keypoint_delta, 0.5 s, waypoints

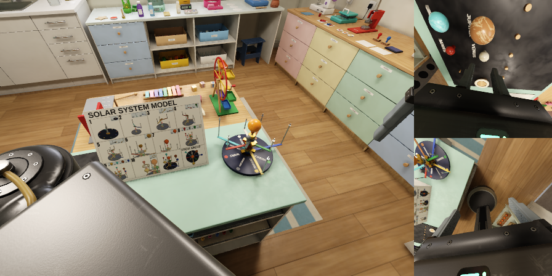R 328 211 167, 0 100 0, 81 0 -59, 110. L -600 599 227, 26 96 1, -5 1 100, 37. Base. Head 36 48. Camera 683, 0 74 67, 100 0 0

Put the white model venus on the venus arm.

R501500500 L495546499500500499498500499 B500500500
